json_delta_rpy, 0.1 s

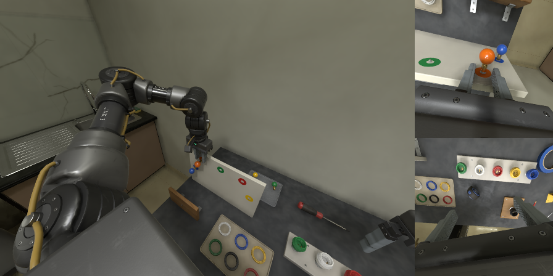R 441 -200 329, -1 0 -100, 36 -93 0, 110. L 456 380 233, 5 0 -100, -5 100 0, 32. Base. Head 40 36. Camera 118 56 695, 62 52 -59, 64 -77 0

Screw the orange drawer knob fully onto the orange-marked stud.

{"left": {"position": {"x": -6.8, "y": 0.2, "z": 5.4}, "rotation": {"roll": -0.2, "pitch": -1.4, "yaw": -4.7}, "grip": 0.58}}
